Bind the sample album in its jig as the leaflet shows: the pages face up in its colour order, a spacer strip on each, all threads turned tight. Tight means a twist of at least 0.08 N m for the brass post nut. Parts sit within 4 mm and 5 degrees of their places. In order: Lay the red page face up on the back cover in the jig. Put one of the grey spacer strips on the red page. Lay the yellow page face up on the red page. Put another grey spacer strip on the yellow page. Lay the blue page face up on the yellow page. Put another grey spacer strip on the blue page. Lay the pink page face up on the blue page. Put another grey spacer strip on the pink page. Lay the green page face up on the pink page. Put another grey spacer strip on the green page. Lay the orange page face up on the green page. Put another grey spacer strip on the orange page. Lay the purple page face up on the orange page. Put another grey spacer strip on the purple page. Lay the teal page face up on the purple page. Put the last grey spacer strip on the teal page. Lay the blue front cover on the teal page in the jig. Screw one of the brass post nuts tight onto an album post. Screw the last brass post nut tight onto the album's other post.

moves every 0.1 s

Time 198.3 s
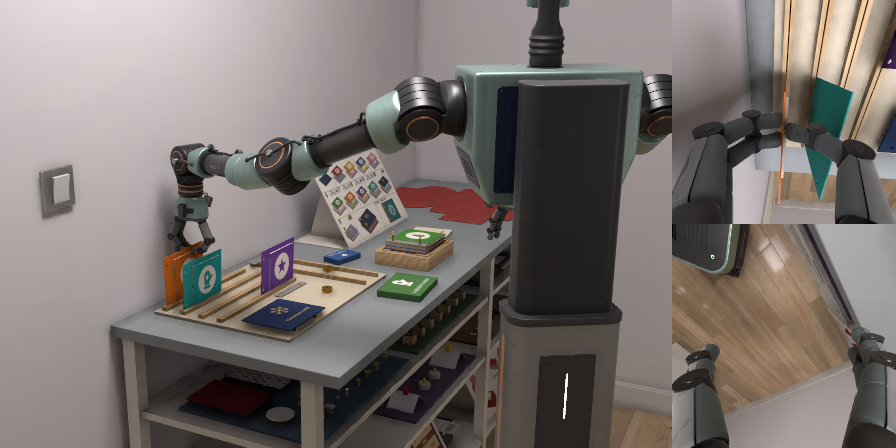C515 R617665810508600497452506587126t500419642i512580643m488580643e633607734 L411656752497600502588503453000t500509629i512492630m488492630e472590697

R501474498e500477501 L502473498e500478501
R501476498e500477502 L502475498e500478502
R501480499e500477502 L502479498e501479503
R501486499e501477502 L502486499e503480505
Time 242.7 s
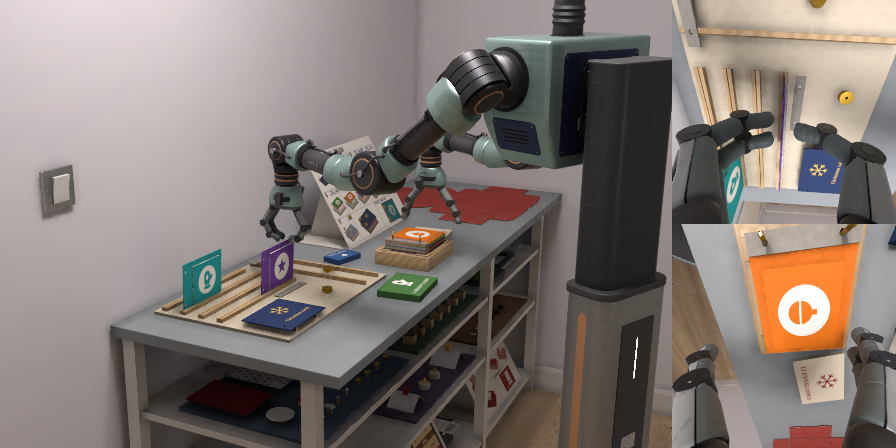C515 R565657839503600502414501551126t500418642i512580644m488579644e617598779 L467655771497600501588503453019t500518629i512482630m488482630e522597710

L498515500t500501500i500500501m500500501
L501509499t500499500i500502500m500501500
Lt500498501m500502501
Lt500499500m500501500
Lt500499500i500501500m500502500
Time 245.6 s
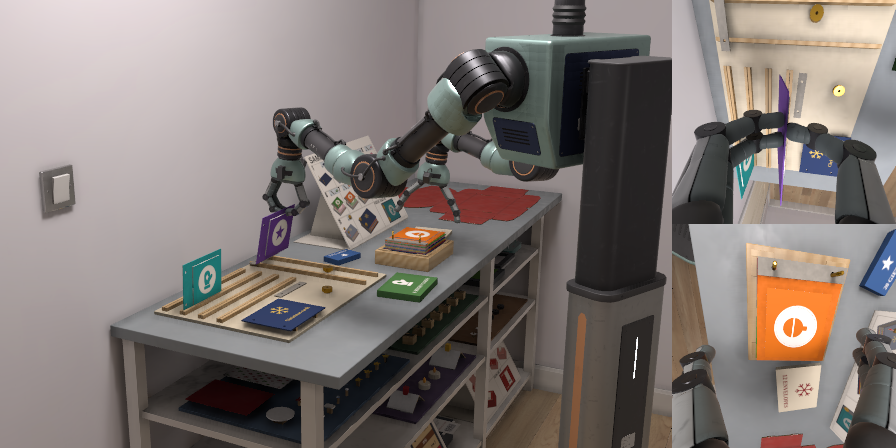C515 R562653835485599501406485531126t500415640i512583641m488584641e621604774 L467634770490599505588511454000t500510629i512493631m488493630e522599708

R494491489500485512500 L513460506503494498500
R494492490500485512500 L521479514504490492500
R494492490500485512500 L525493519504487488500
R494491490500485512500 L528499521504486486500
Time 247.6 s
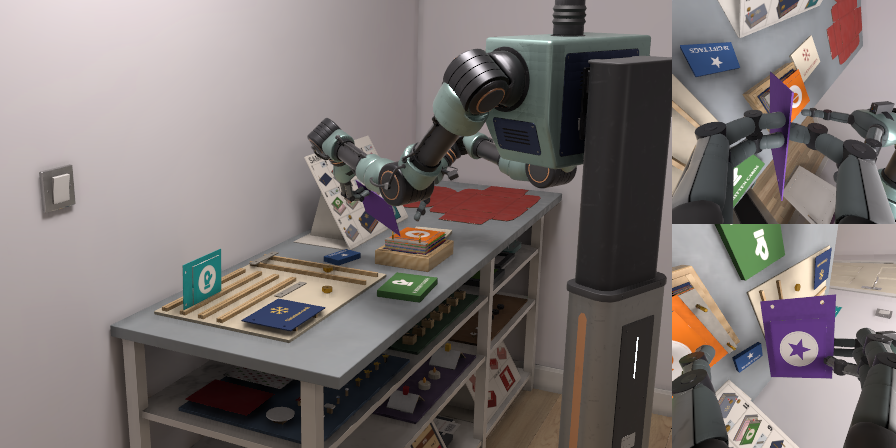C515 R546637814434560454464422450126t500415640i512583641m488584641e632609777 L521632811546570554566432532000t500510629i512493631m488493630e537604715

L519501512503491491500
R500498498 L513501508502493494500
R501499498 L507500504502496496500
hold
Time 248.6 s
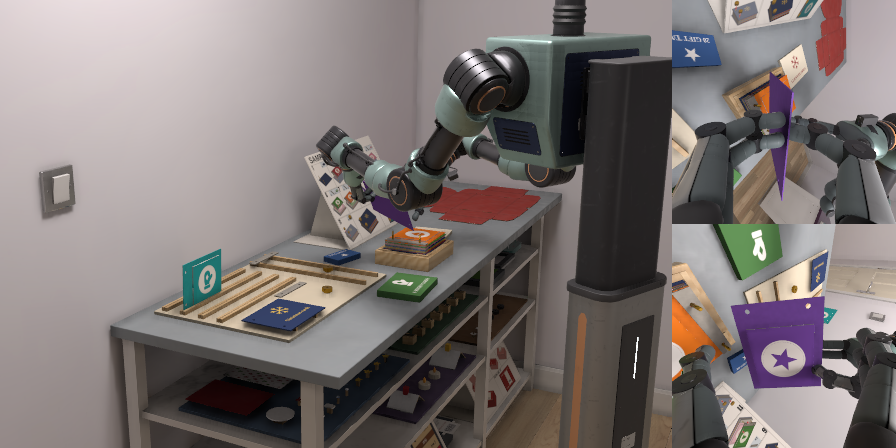C515 R546636814434559453466421449126t500415640i512583641m488584641e632608777 L525632815547565560557426535000t500510629i512493631m488493630e542606714

hold
R500499498
hold
hold
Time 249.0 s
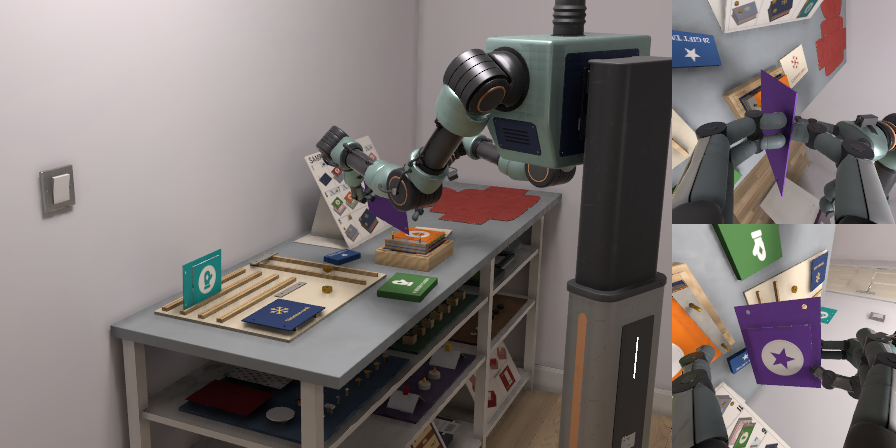C515 R546636814434559453466421449126t500415640i512583641m488584641e632608777 L525632815547565560557426535000t500510631i512494630m488494630e542606714

R500499499 Lt500493495i500505498m500505499
hold
R500499499500499501500 L500498499
R501500500499498503500 L500494499
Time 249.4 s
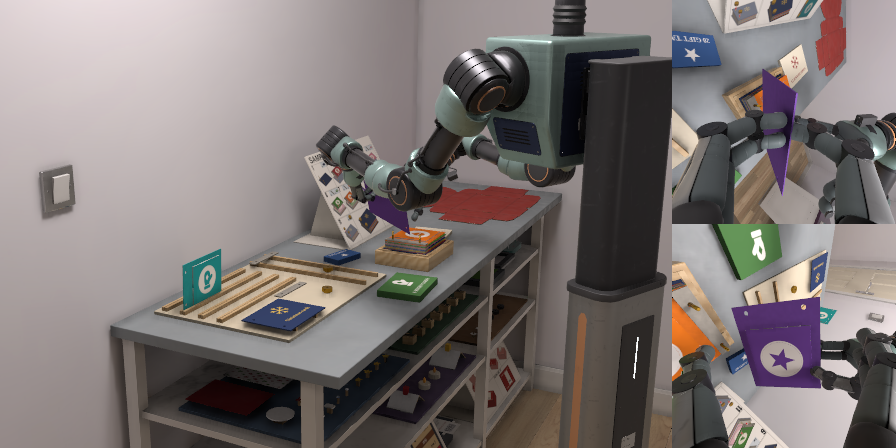C515 R545636814434558453467421449126t500415640i512583641m488584641e632608777 L525632815547564560557426535000t500510631i512495630m488495630e542606714

R501502501498497506500 L501490499
R501503502497497508500 L501492499
R501502503496496509500
R501502503497496508500
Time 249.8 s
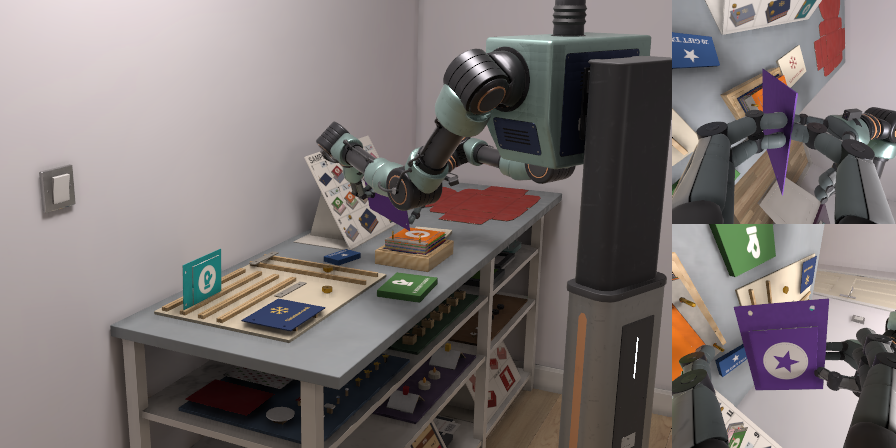C515 R546637815431549447477416451126t500415640i512583641m488584641e632606780 L525630815547565560557426535000t500510631i512495630m488495630e542606714

R501502501498497506500
R500500499499498504500
hold
hold
Lt500492493i500504498m500504498
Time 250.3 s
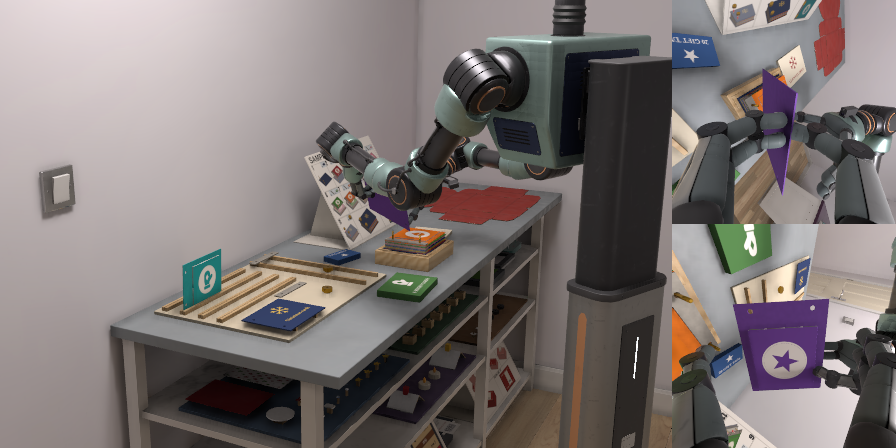C515 R545638815430544444484414452126t500415640i512583641m488584641e632605783 L525630815547565560557426535000t500510631i512495630m488495630e542606714

hold
hold
R493504493t500505503i500496503m500494504
R486509487
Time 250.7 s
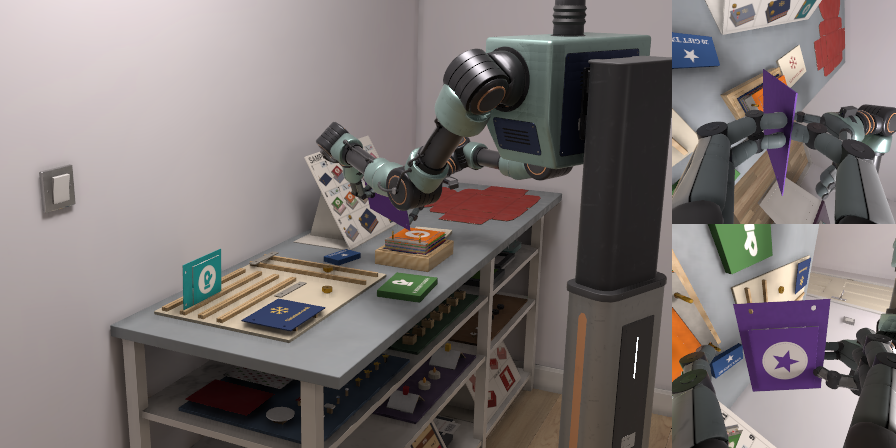C515 R545638815430544444484414452126t500415640i512583641m488584641e632605782 L525630815547565560557426535000t500510631i512495630m488495630e542606714

R483510485500500499500i500495503m500494504
R485509487501501499500t500503502i500494503m500493503
R492505491i500494503m500492502
Rt500503502
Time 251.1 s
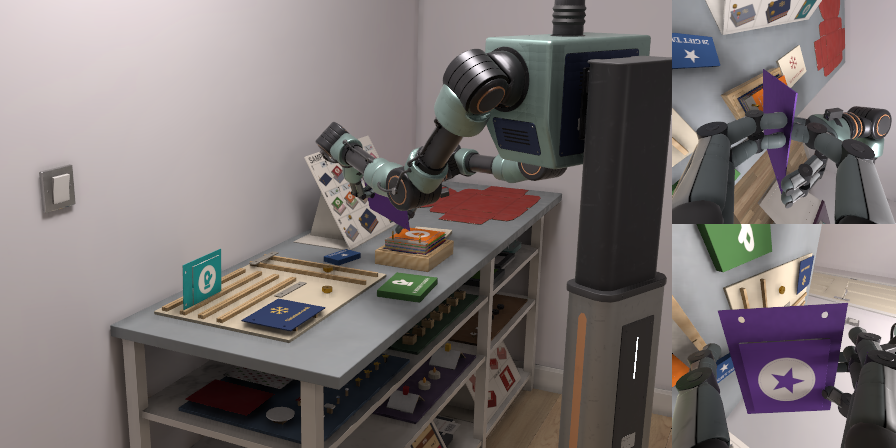C515 R538643810430545445483414452126t500421643i512576645m488574646e628605779 L525630815547565560557426535000t500510631i512495630m488495630e542606714

Rt500503502i500496502m500495501
Rt500504502i500496501m500494500 Li500503499m500503499
Rt500505501i500494500
R500499499t500505501m500495500
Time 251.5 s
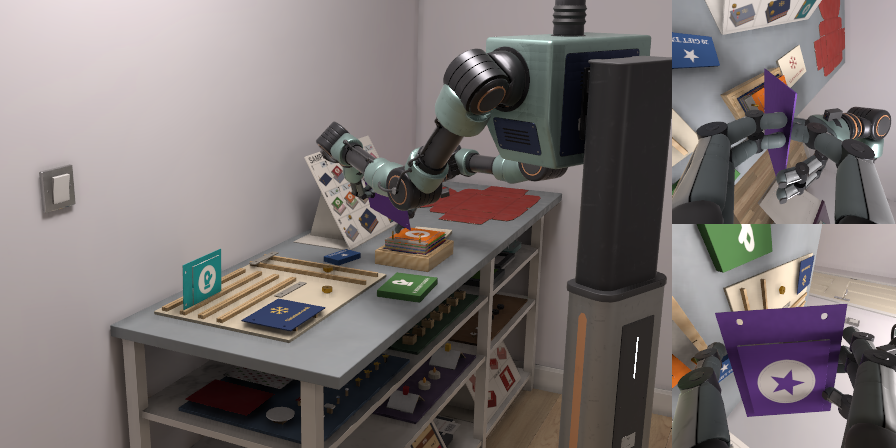C515 R539643810430545445483414452126t500425645i512570647m488567647e628605779 L525630815547565560557426535000t500510631i512495630m488495630e542606714

Rt500505500i500496500m500501500
Rt500505500i500495500
Rt500504500i500495500
Rt500504500i500496500
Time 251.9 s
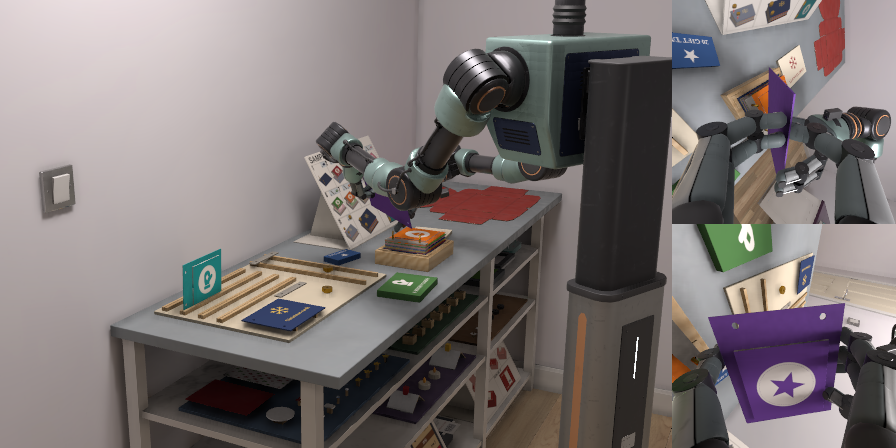C515 R538643810430545445483414452118t500431646i512565647m488568646e628605779 L525630815547565560557426535000t500510631i512494630m488494631e542606714

Rt500502501i500499501m500497501 Lt500491493
Rt500506502i500495501m500493501
Rt500510503i500491502m500490502
Rt500511503i500490502
Rt500512502i500490502m500491502
hold
Lt500493494i500502499m500503499
Ri500489502 L501498498t500498498i500501500m500501500
R501499500 L500498498t500501500i500499500m500499500
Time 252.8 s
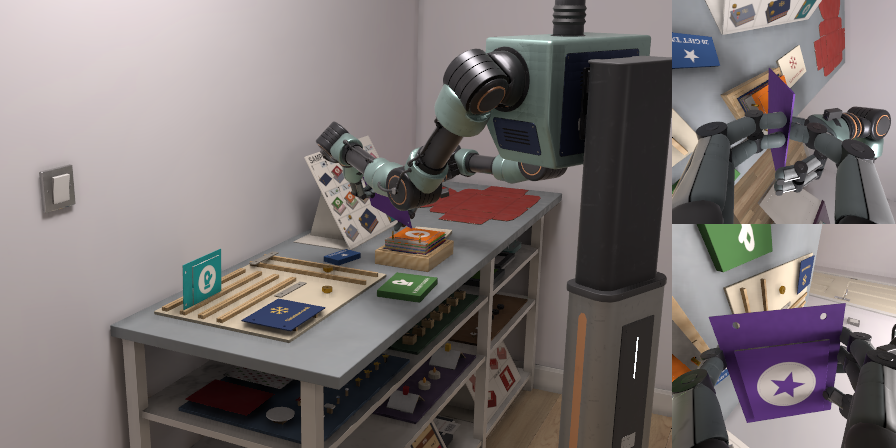C515 R538643810430545445483414452114t500434646i512564647m488565647e628605779 L525630815547565560557426535000t500510631i512494631m488494631e542606714

R503506504500502498500 L500498498t500502500i500498500m500498500
R506512509500504496500 L499497497t500503500i500497500m500496500
R507508510500508492500 L496491492t500504500i500496500m500495500
R506499508500512489500 L491487486t500509499i500489500m500489500
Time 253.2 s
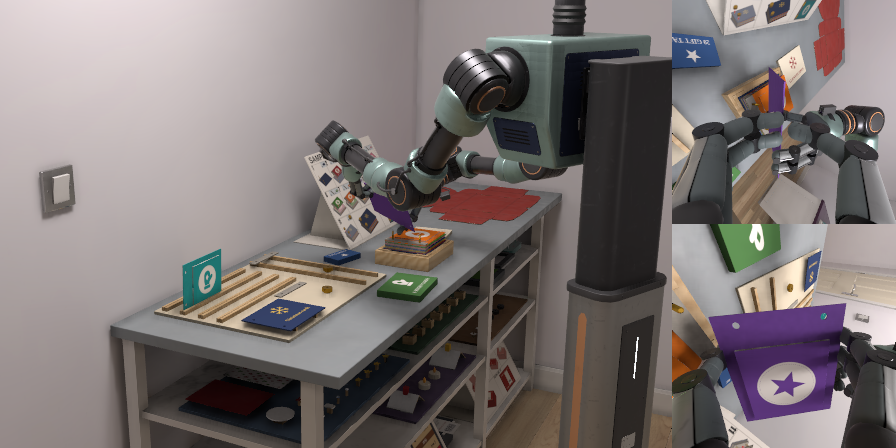C515 R540646813430548447478415453114t500434646i512564647m488565647e629605780 L525629814547565560557426535004t500513631i512492631m488491631e541606713

R506494506500514487500 L483486473499501502500t500507499
R506494505499514487500 L477490461497501503500t500504499
R505495505499514488500 L473497454496502504500
R505497505500514487500 L472503451495503505500i500499500
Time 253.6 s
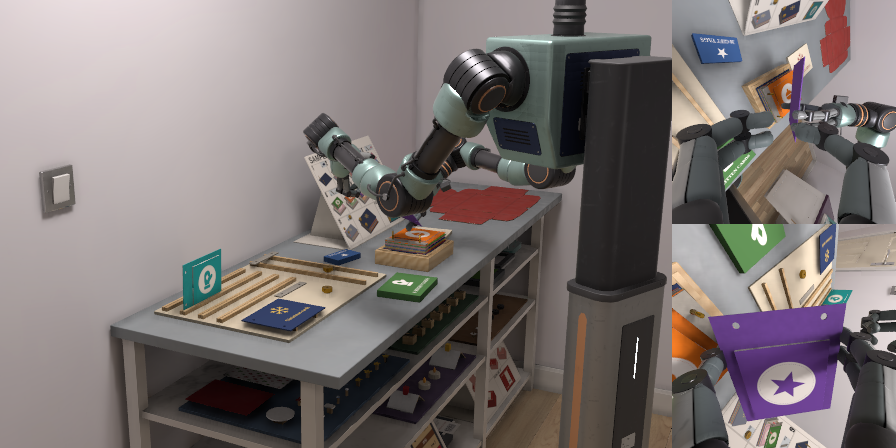C515 R542645816430560461454421460114t500434646i512564647m488565647e631609775 L517624802545568558560428536021t500520630i512482631m488482631e535609705

R505499506500514487500 L472506450495504505500
R505501507500514487500 L472507449495503505500
R506502506499514487500 L472506450495503506500
R505502506499514487500 L472506449495503506500
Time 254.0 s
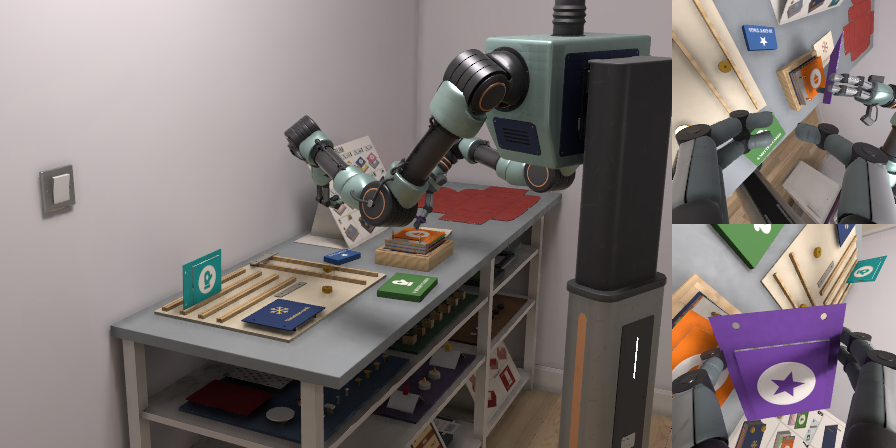C515 R544646819436572474433431472114t500434646i512564647m488565647e630611771 L505628781542575551566436538021t500520630i512481631m488481631e525610690

R506504506500514487500 L472506450495503505500
R505504507500514487500 L472507450495503505500
R505504506500514487500 L472507450494504506500
R505504507500513487500 L473507450494503506500
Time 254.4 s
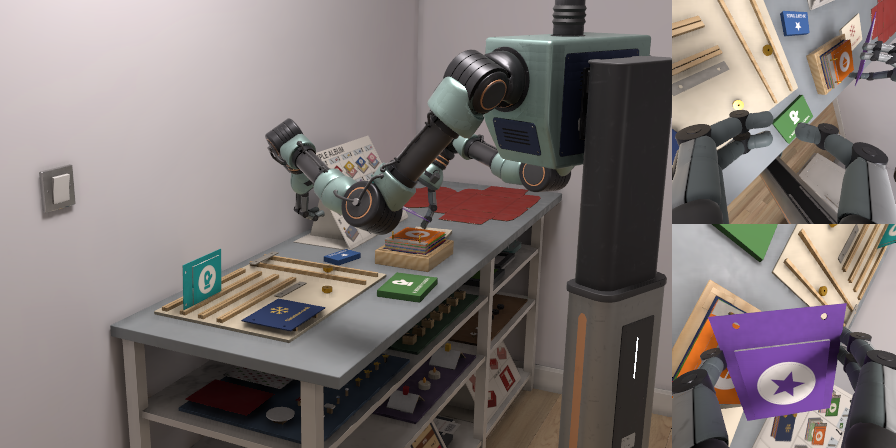C515 R546648823448585486416447490114t500434646i512564647m488565647e626610769 L491631758537582543574446540021t500520630i512481631m488481631e516608673

R506504507500513487500 L473506450495503506500
R506504507500514487500 L473506450495503505500
R505504506500514487500 L473506450495503505500
R505504507500514487500 L473507449494503506500
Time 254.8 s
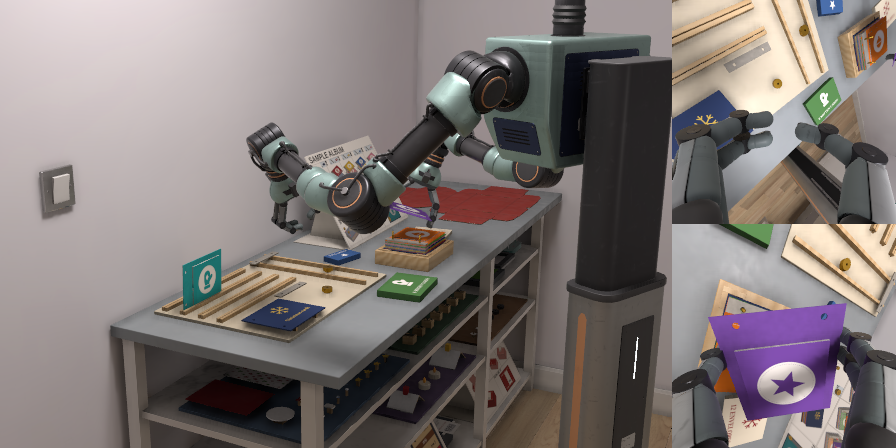C515 R548650826461592494408461506114t500434646i512564647m488565647e622607769 L480634740533587536579453540021t500520630i512481631m488481631e509600656

R506504508499514487500 L472507449494503506500
R505504508499514487500 L473506450495503506500
R505504507500514487500 L473506450495503506500
R506504507500514487500 L474506451495503506500
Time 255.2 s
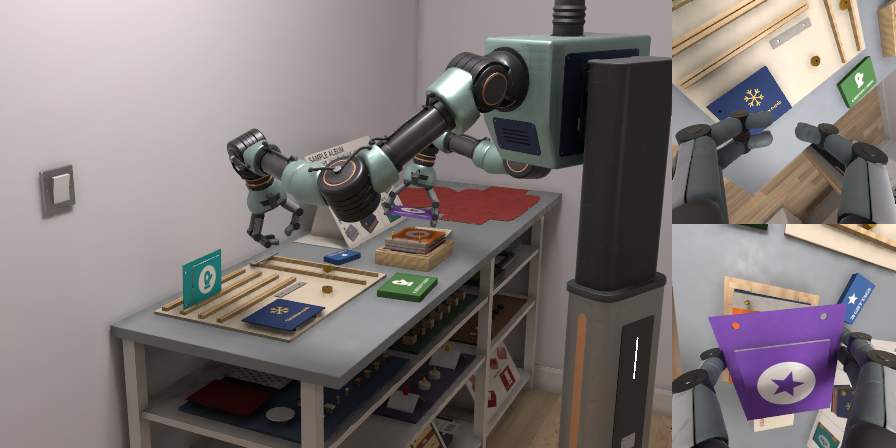C515 R551653829481598499406482528114t500434646i512564647m488565647e616602772 L466638716526593527585465540021t500520630i512481631m488481631e504589641

R506504507500513487500 L474506451495503506500
R505504507500512488500 L473506449495503506500
R504503505500510491500 L473507450495503506500
R503502504500507494500 L473506450494503506500
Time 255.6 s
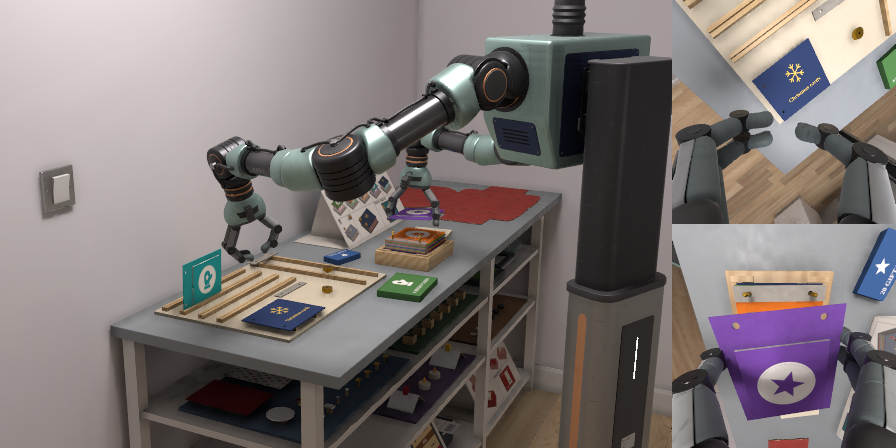C515 R552655832497600500410498544114t500434646i512564647m488565647e611594776 L454641696519596520589474538021t500520630i512481631m488481631e502577631

R503500502500504497500 L474506449494503506500
L474506449495503506500
R502499499 L474506450495502506500
L473506450495502506500
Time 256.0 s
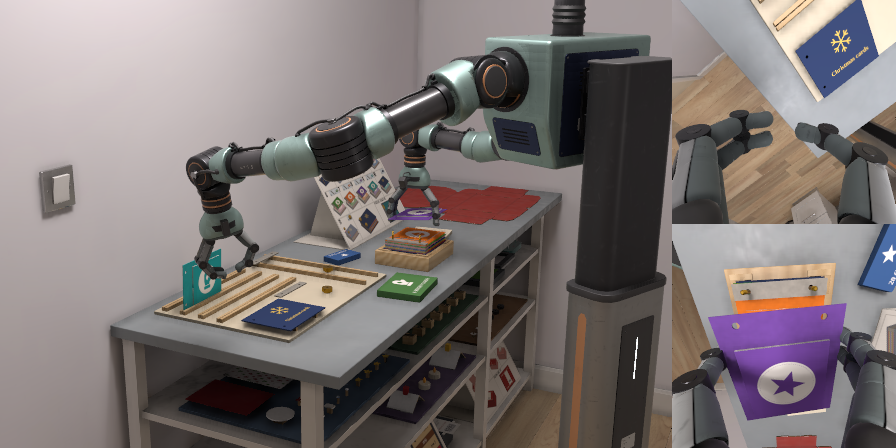C515 R553655833500600500412500547114t500434646i512564647m488565647e611592777 L442644675512599512592484536021t500520630i512481631m488481631e501568626

L473506449494503506500
L475506451494503506500
L476506452495503506500
L477505456495503506500
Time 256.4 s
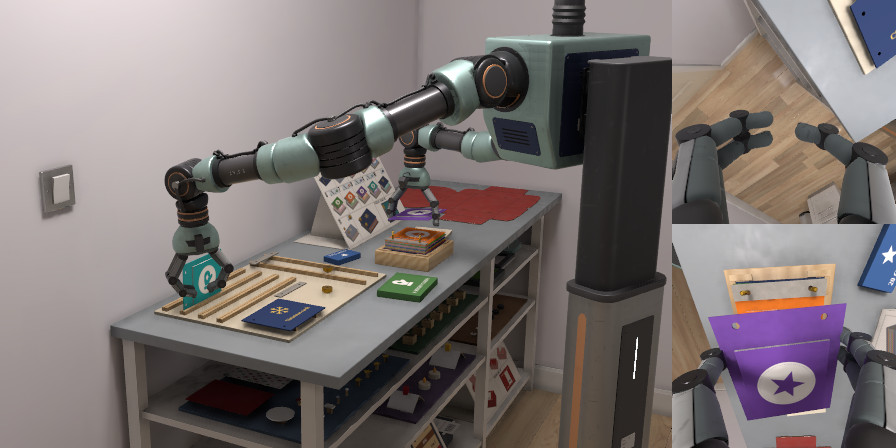C515 R553656833500600500412500547114t500434646i512564647m488565647e611592777 L432647657506600505594493533021t500520630i512481631m488481631e501568626

L482504464496502505500
L489502476497501503500
L495501488
hold
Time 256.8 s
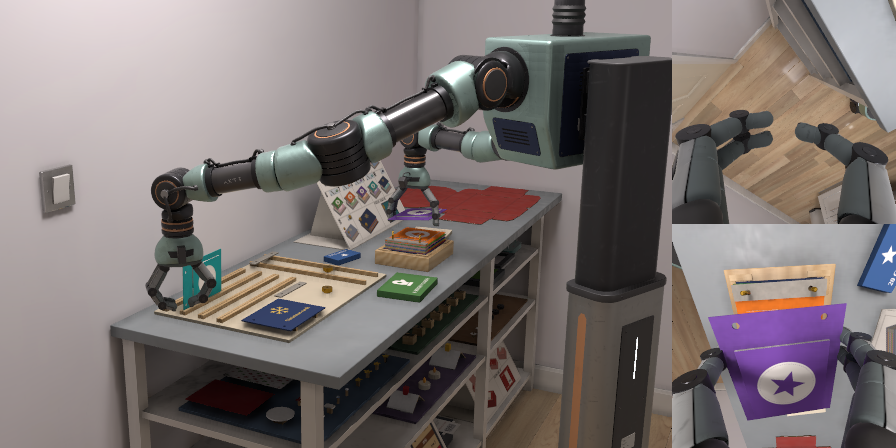C515 R553656833500600500412500547114t500434646i512564647m488565647e611592777 L424649643500600501595499531021t500520630i512481631m488481631e500571629

hold
L503498500
hold
hold
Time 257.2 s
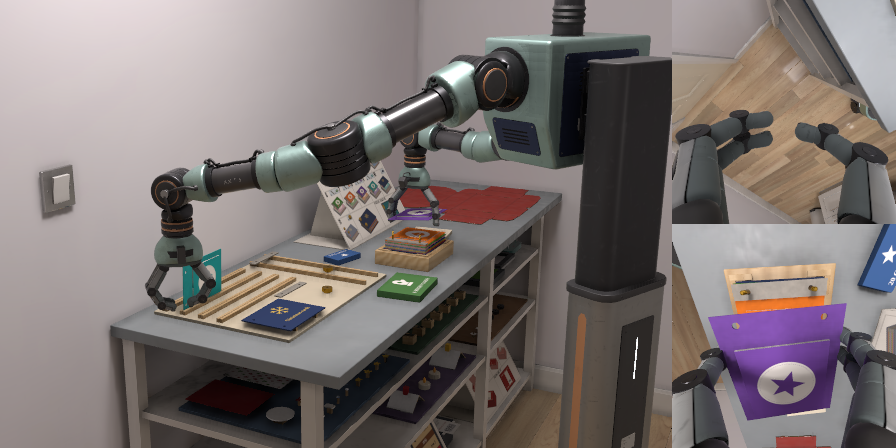C515 R553656833500600500412500547114t500434646i512564647m488565647e611592777 L424649643500600500595500531021t500520630i512481631m488481631e500571629

hold
R502499500 L503498500
L504498500
hold
hold
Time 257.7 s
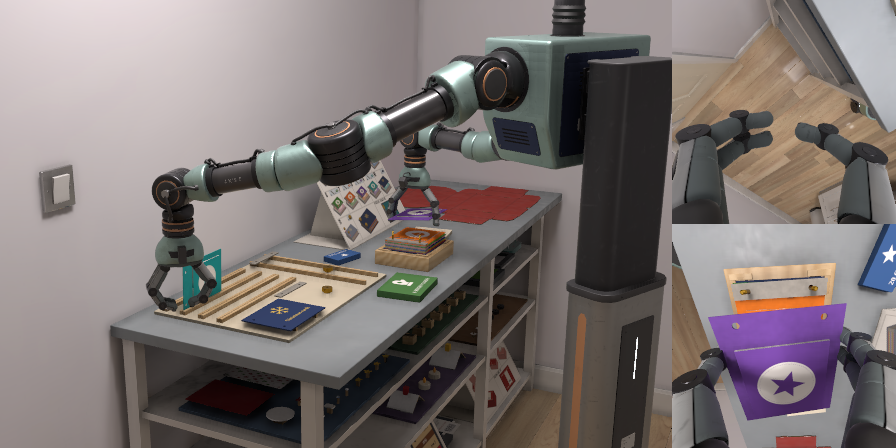C515 R553656833500600500412500547114t500434646i512564647m488565647e611592778 L424649643500600500595500531021t500520630i512481631m488481631e500571629

hold
R500504493501501503500
R498508487502502506500
R497510484502502508500
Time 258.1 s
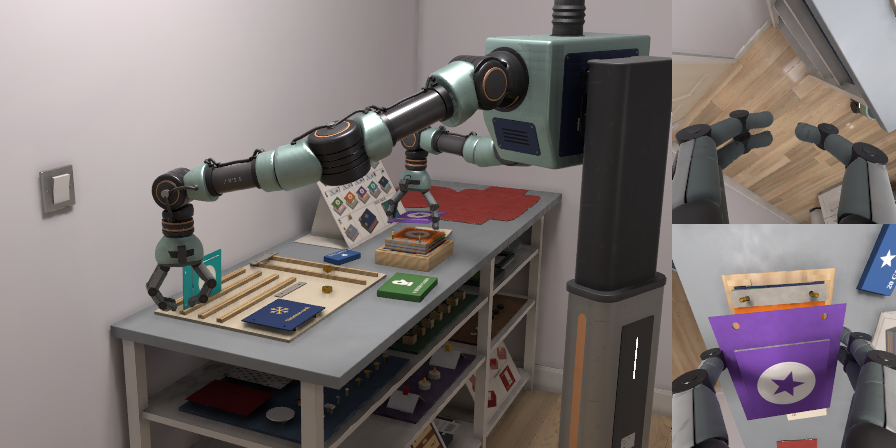C515 R552658830496600502412496548114t500434646i512564647m488565647e612597774 L424649643500600500595500531021t500520630i512481631m488481631e500571629

R497508488502502507500
R499509493
R500510497
R501511500
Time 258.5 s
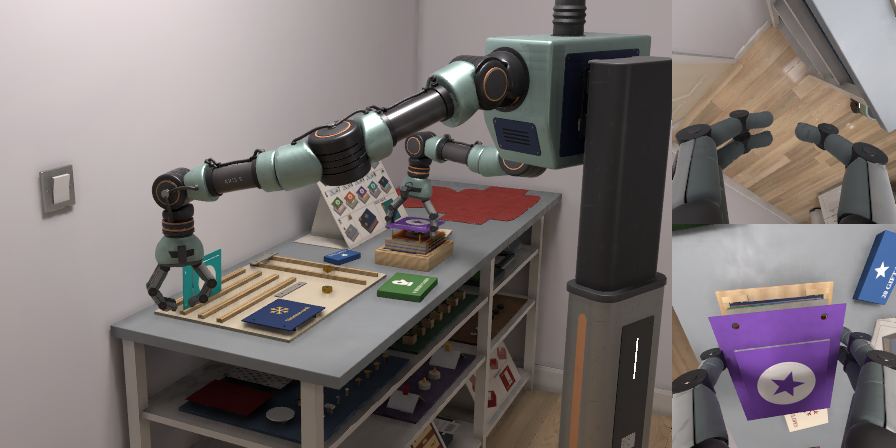C515 R551662827490599504414490550114t500434646i512564647m488565647e614601770 L424649643500600500595500531021t500520630i512481631m488481631e500571629

R502510500501500500500 L502498500
R502505500
hold
hold
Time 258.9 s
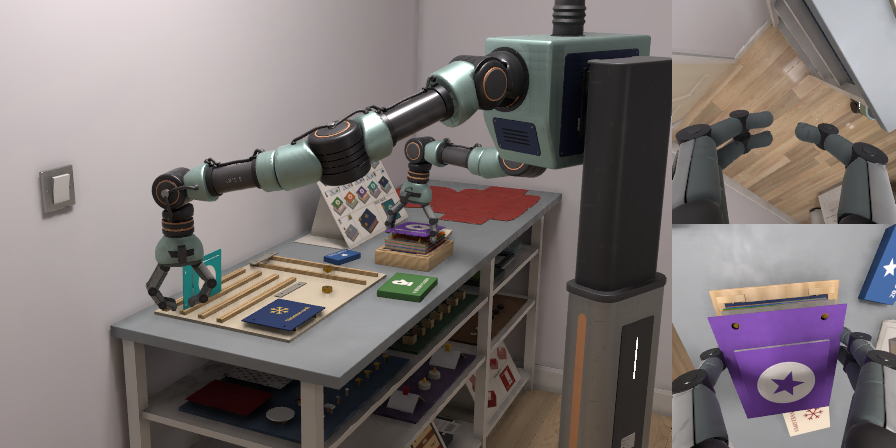C515 R551664827491599504414490550114t500434646i512564647m488565647e614601770 L424649643500600500595500531021t500520630i512481631m488481631e500571629

hold
hold
hold
R501505499501500500500
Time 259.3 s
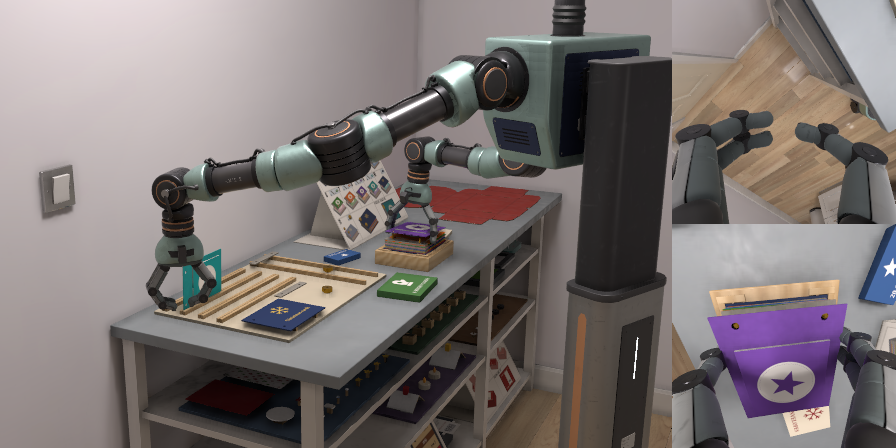C515 R551665827491599504414490550114t500434646i512564647m488565647e614601770 L424649643500600500595500531021t500520630i512481631m488481631e500571629

R501509499502500499500
R501507499
R501503500
R501501500
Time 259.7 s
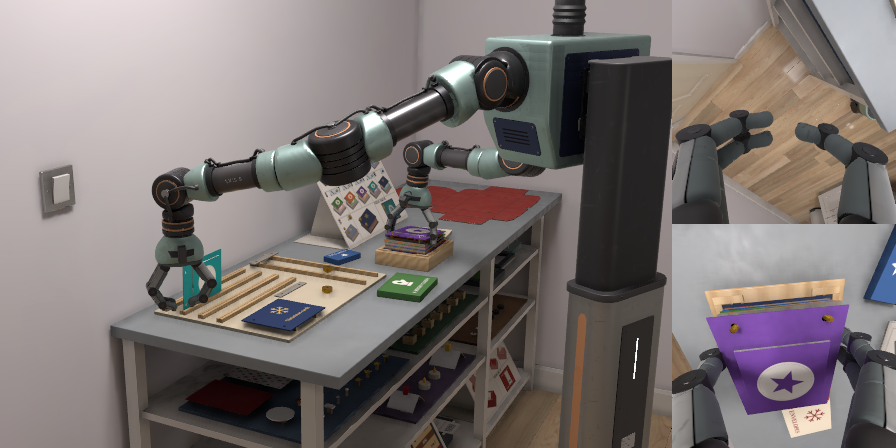C515 R551667827492600506414490550114t500433645i512564647m488565647e613600770 L424649643500600500595500531021t500520630i512481631m488481631e500571629

hold
hold
R500501500500498501500
R499501499501497501500
R500501499
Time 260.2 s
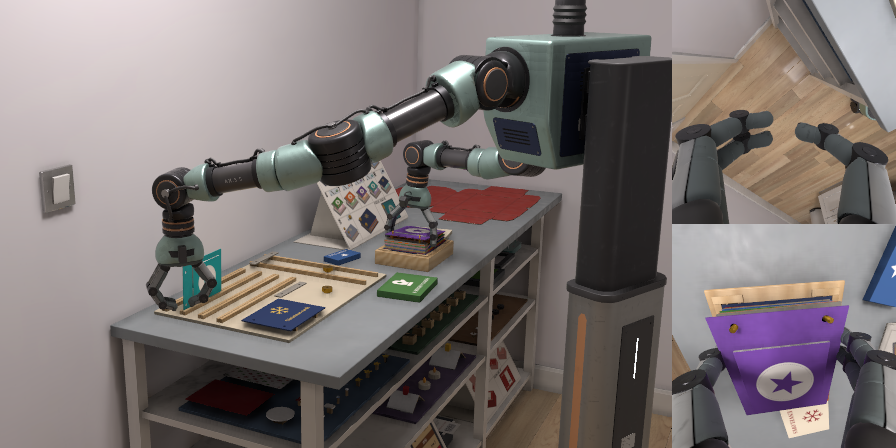C515 R550667827492599506413490548114t500433645i512564647m488564647e613600770 L424649643500600500595500531021t500520630i512481631m488481631e500571629

R502500499500498500500
R503500500500499500500
R503501501500501500500
R503501501500502501500
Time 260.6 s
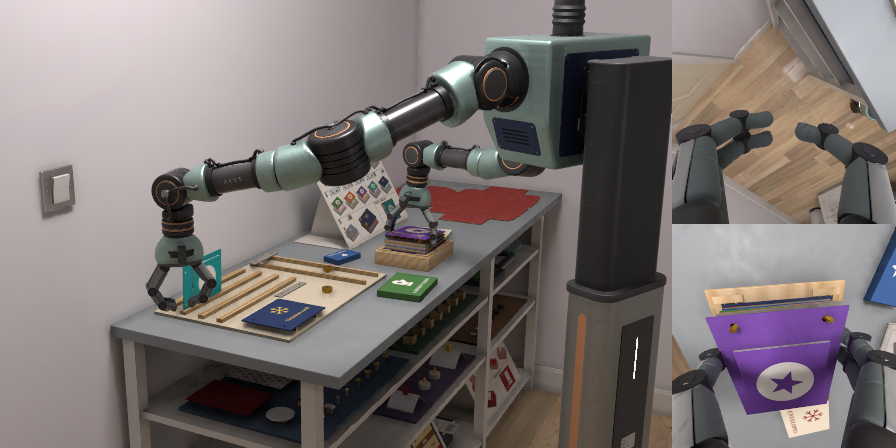C515 R551667827492600506413490548114t500433645i512564647m488564647e613601770 L424649643500600500595500531021t500520630i512481631m488481631e500571629

R502500502500503501500
R501501501
R500501500501502500500
R501500499
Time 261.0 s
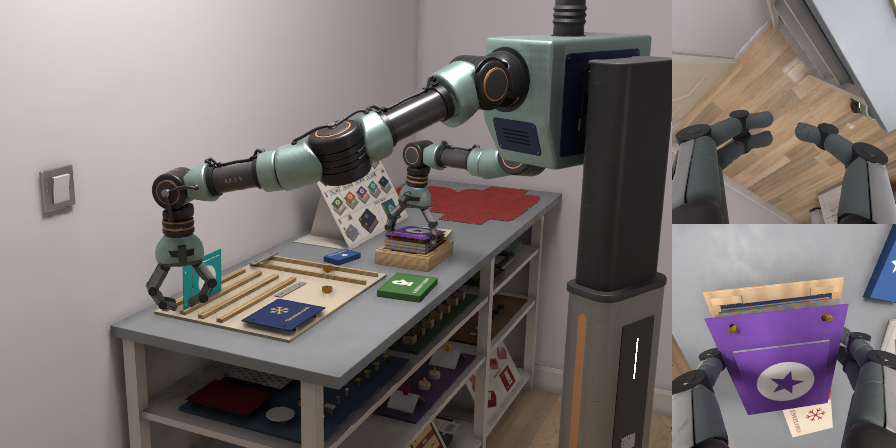C515 R551667827492600506415490551114t500433645i512563647m488564647e613600770 L424649643500600500595500531021t500520630i512481631m488481631e500571629

hold
R501501500500499501500
R501501500500498501500
hold
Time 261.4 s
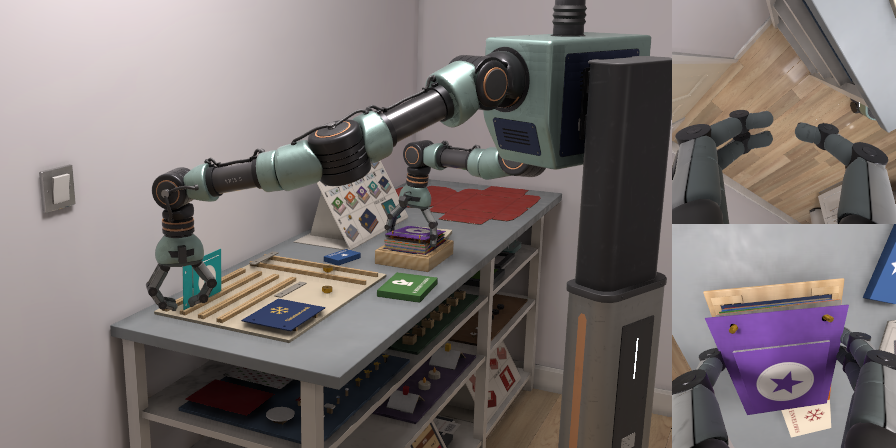C515 R551667827492599506414490550114t500433645i512563647m488564647e613601769 L424649643500600500595500531021t500520630i512481631m488481631e500571629

R501500500500499500500
Rm500493501
hold
hold
R500501499500498501500
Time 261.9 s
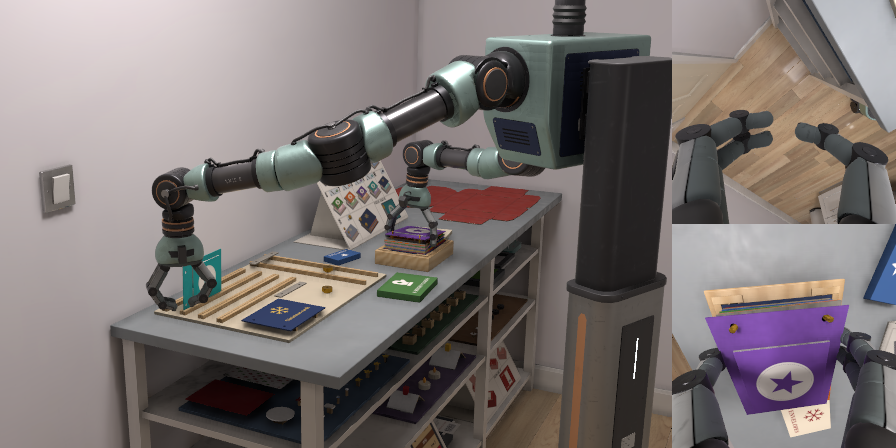C515 R551667827492600506414490549114t500433645i512563647m488564647e613600770 L424649643500600500595500531021t500520630i512481631m488481631e500571629

R499501498500497501500
R500500498500497501500
R502500499500497500500
R503501500
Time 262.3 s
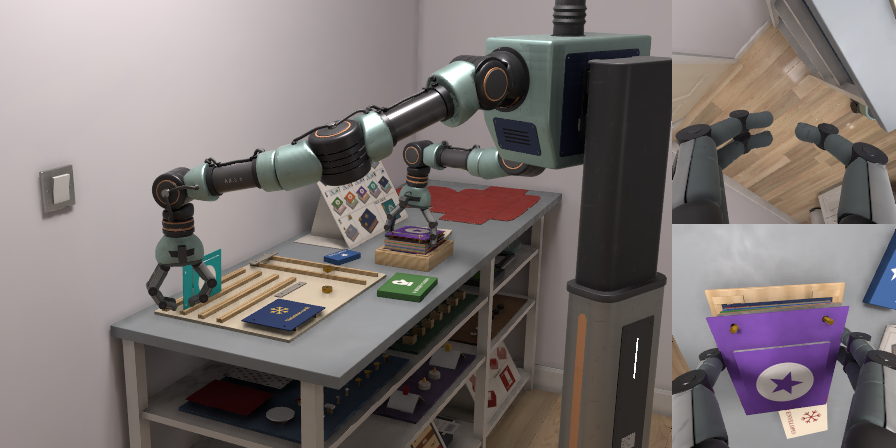C515 R550667827492600505412490547114t500433645i512564647m488564647e613600770 L424649643500600500595500531021t500520630i512481631m488481631e500571629

R504501502
R503500503501500501500
R502500503501501501500
R500500502500502500500
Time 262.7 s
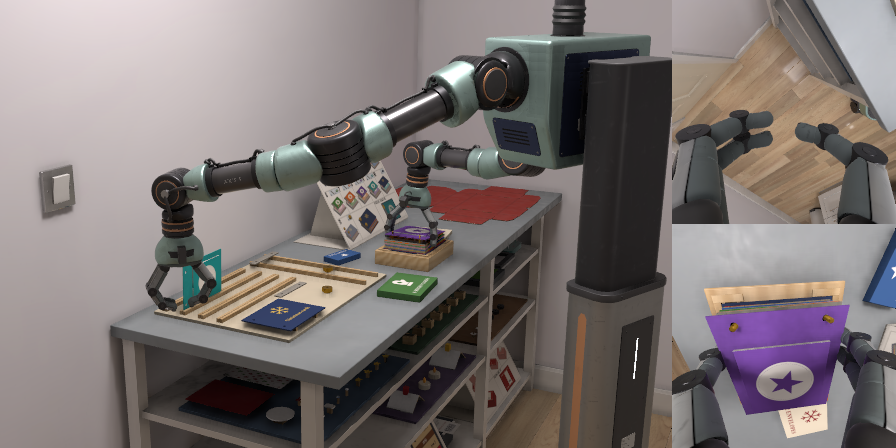C515 R551667827492599506412490547114t500433645i512564647m488564647e613600770 L424649643500600500595500531021t500520630i512481631m488481631e500571629

R499500501500502500500
R500500499501503501500
R501500497501503501500
R503500497500503501500
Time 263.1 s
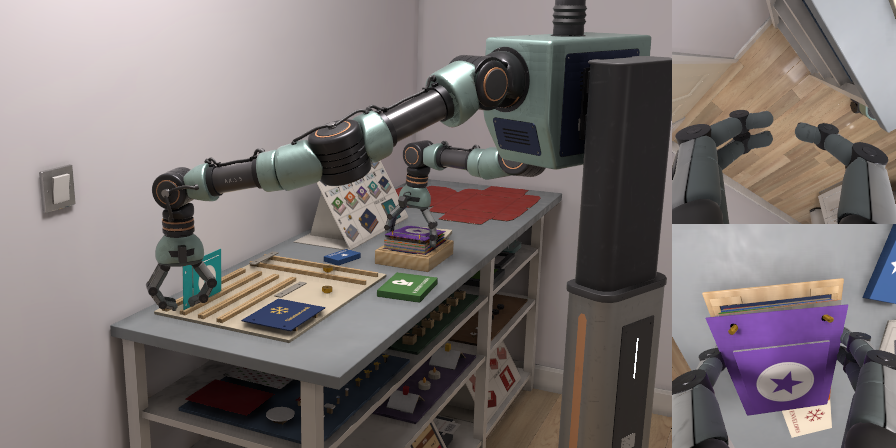C515 R550667827492599506414490551114t500432645i512563647m488564647e613601769 L424649643500600500595500531021t500520630i512481631m488481631e500571629

R505500497500503500500
R505500499500502500500
R504500501
R503500502500500500500
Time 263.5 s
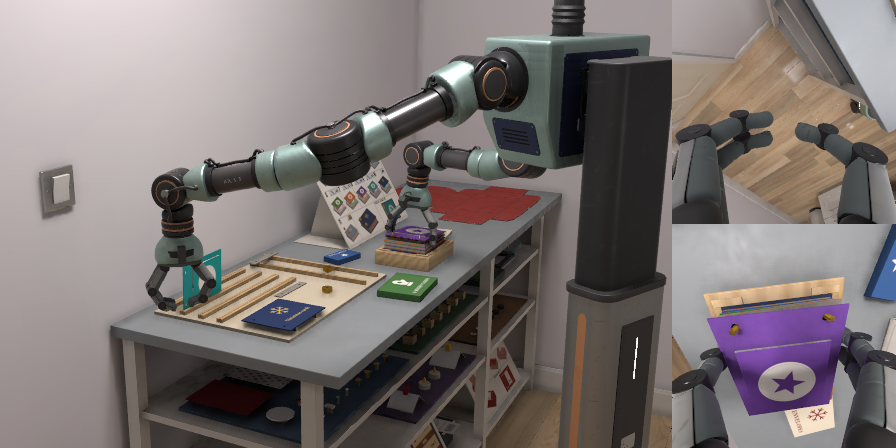C515 R551667827492599506415490552114t500434646i512564647m488566646e614601769 L424649643500600500595500531021t500520630i512481631m488481631e500571629

R502500501500499500500
R501500501500498501500
R500500501500498501500
hold
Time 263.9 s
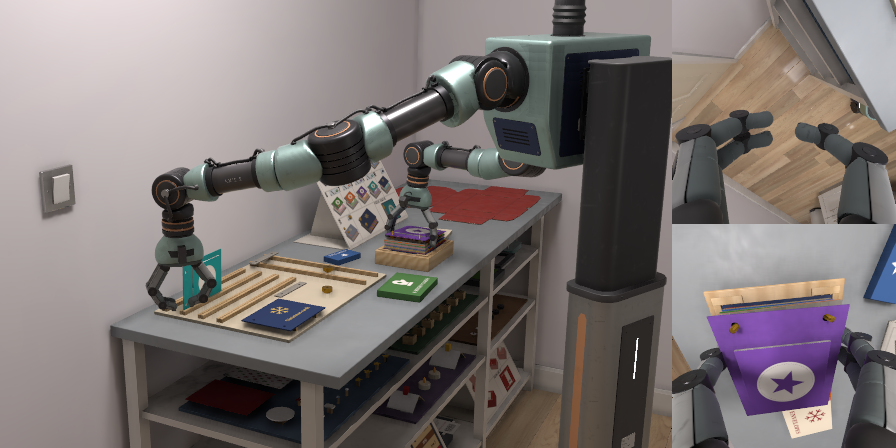C515 R551667827492599506414490550114t500434646i512564647m488565647e614601770 L424649643500600500595500531021t500520630i512481631m488481631e500571629

R501500500501499500500
hold
hold
Rt500508502i500491502m500494501
Rt500503501i500497501m500498501
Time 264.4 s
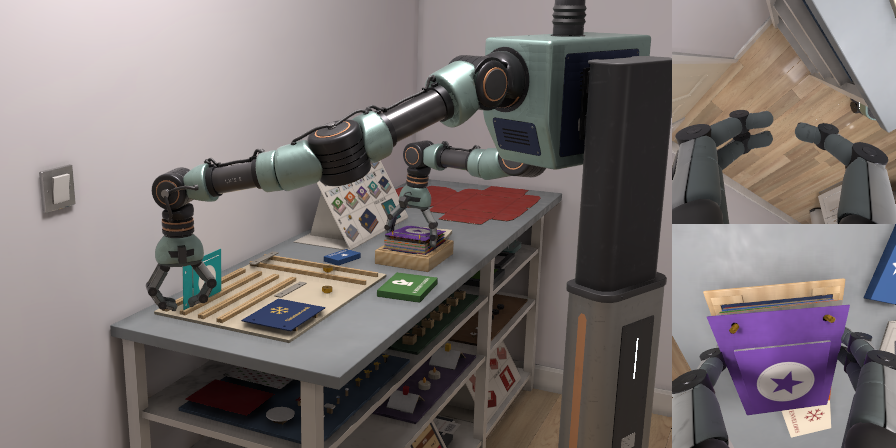C515 R551667827492599506414490550115t500433646i512564647m488565646e613601769 L424649643500600500595500531021t500520630i512481631m488481631e500571629

Rt500499500i500501500m500501500
R501498500t500498500i500502500m500502500
R502491501t500497500i500503500m500503500
R504483502t500496500i500504500m500504500
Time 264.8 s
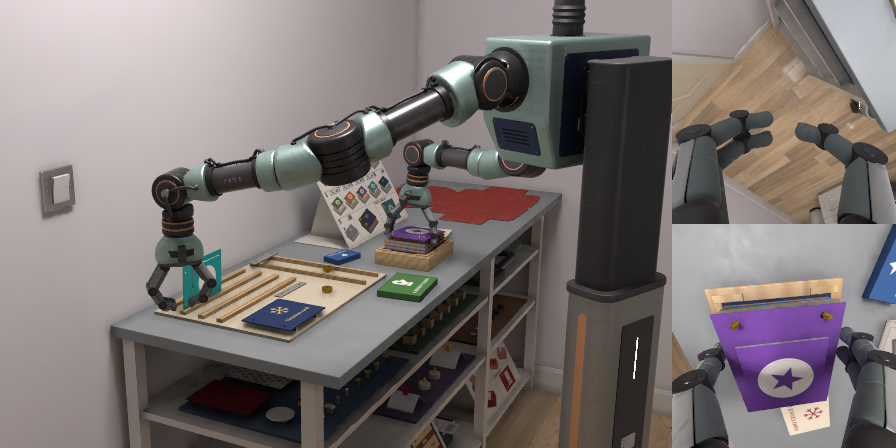C515 R551665828492599506414490549121t500430645i512568646m488569646e614601769 L424649643500600500595500531021t500520630i512481631m488481631e500571629

R509478505t500490498i500511498m500511498
R513478507t500490497i500511497m500511497
R513482508
R510487506
